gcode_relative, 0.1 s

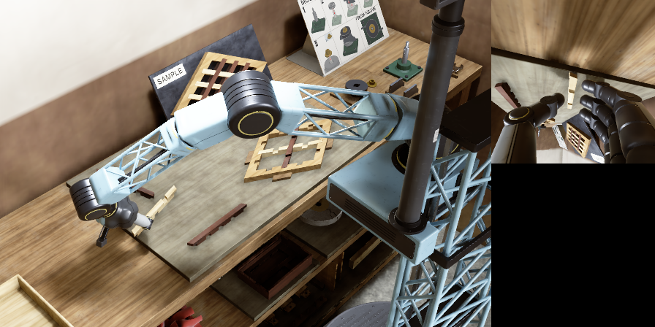R 545 592 83, 29 -55 -78, 91 40 6, 28, tips 0 -28 175, 30 23 178, 0 23 178, -30 24 178. Camera -730 1254 1450, 59 -49 -64, -64 -77 0

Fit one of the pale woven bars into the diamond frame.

G91 G1 X-0.5 Y1.9 Z-1.0 A0.0 B0.0 C0.0 S28.3
